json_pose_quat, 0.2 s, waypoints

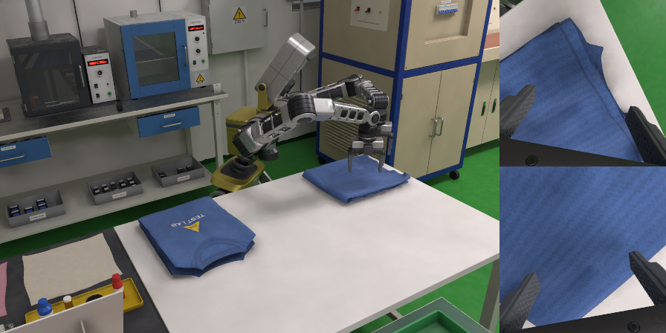R 459 -60 80, 1 0 -100, 94 35 1, 100. L 456 118 81, 0 0 -100, 98 20 0, 100. Base. Camera 779 -1644 854, -41 80 -43, 90 44 -3
{"right": {"position": [0.459, -0.060, 0.080], "rotation": [0.002, 0.572, 0.821, 0.003], "gripper": 0.100}, "left": {"position": [0.456, 0.118, 0.081], "rotation": [0.002, -0.634, -0.773, 0.000], "gripper": 0.100}, "base": [0.000, 0.000, 0.000]}

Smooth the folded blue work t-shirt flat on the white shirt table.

{"right": {"position": [0.435, -0.069, 0.077], "rotation": [0.000, 0.622, 0.783, 0.001]}, "left": {"position": [0.459, 0.105, 0.078], "rotation": [0.001, -0.691, -0.723, -0.001]}}
